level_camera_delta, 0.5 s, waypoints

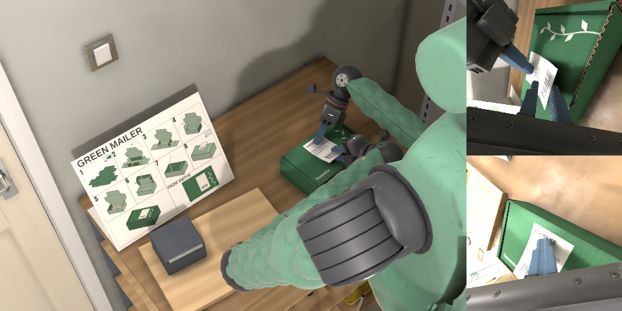R 161 1425 1288, -43 82 -37, 18 48 86, 0. L 216 1411 1219, -53 58 62, 38 81 -44, 20. Base. Camera 1515, -5 75 66, 100 7 0

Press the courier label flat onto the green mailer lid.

R501506500502500499500 L506497492500500500500 B500500500
